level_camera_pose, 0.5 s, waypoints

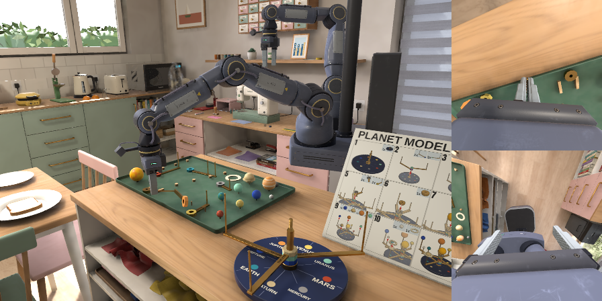R 206 69 1635, 0 100 0, 46 0 89, 110. L -239 420 972, 1 100 1, -36 0 93, 3. Base. Camera 1317, -1 29 96, 100 3 0
R552517659500600500546500589110 L440605493501600501464500593003 B500500500

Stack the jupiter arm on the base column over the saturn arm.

L445599508477597505518499598000
